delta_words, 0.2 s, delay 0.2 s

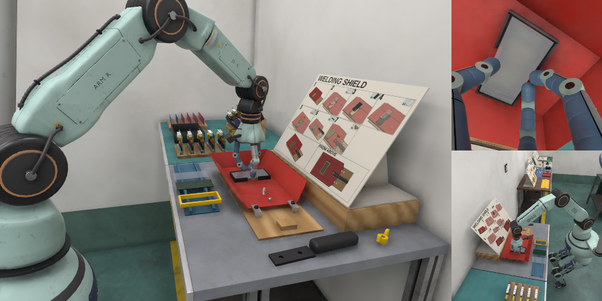R 76 348 873, -1 100 0, -25 -1 97, 29, tips 0 -44 147, 10 7 147, -8 7 146. Base. Camera 390, 0 32 95, 100 -1 0

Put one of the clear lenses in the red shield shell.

R right 1 down 9 tipnear 1 close 16t500510498i499495498m499496499 B500500500
